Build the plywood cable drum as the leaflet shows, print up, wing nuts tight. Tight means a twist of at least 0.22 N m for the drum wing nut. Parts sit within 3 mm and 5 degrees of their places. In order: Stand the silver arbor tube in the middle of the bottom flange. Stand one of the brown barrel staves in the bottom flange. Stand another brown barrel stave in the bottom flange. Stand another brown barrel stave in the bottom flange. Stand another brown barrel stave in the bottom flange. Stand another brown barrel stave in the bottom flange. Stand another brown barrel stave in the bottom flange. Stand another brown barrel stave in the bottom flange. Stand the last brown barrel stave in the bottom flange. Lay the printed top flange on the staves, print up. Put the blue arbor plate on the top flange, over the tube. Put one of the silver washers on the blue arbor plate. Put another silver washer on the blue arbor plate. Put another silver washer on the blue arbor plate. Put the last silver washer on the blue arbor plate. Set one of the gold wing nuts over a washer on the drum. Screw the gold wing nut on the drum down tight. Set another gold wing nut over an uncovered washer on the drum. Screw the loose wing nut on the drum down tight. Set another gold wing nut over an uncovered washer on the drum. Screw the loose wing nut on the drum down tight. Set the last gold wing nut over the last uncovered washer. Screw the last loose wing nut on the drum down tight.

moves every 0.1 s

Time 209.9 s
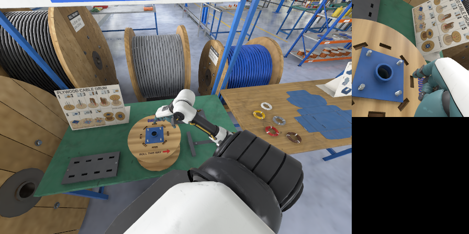C551 R482636343499600500403499526071t515488623i515604624m506543575r490541566l478540559e566619298 E459551

R506503509499505501500t500517499
R513508518497509501500t500515497i500488499
R520512526496512501500t500511491i500489489
R526517533496516502500t501512484i501487482
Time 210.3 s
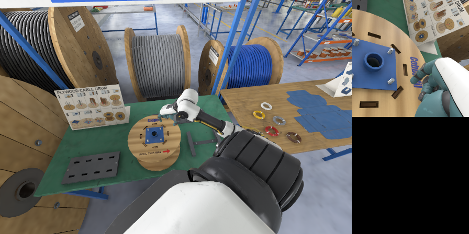C551 R487640350498600497407500537043t515507620i515587623m506543575r490541566l478540559e577609302 E459551

R530520536496518503500t501511487i501489485
R532524537495519504500t501511491i501491492
R533527536496519504500t501510497i501490498
R533529534496519504500t501505499i501495500
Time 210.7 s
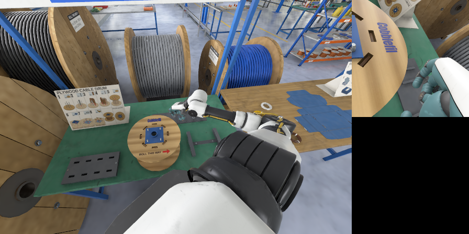C551 R500650365491599491421499561021t517521607i517572607m506543575r490541566l478540559e587593306 E459551

R534529532496518504500i500496500
R537529531497517504500i500498500
R539529529497517504500
R540529528497517504500i500498500m500500499
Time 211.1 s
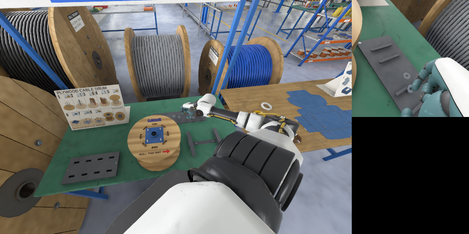C551 R516662379482598488439498579017t517523606i517568608m506543575r490541566l478540559e588593305 E459551

R540528527498517504500t500506498i501493497m500500497r500500498l501500499
R540527527498516504500t500502499i501498499m500500499r500499500l501500500
R541526526498516504500t500507498i501495498m500500498r500500498l501500499
R542527526498517505500t500499501i499504502m500500502r500500501l500500501
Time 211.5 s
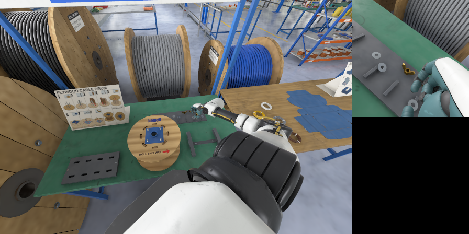C551 R533675391473596490459499591012t517527605i518564606m506543573r490540565l479540559e585599304 E459551

R541525525499517505500
R536522521500515504500
R530518517500512503500
R520512512500509502500
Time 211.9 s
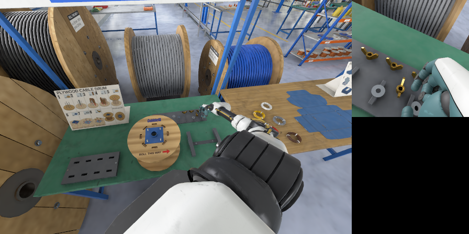C551 R548685400465593495480498598015t517526606i517568608m506543574r490540566l479540559e577604307 E459551

R512507507500506501500
R506502502
R501499500500501500500
hold
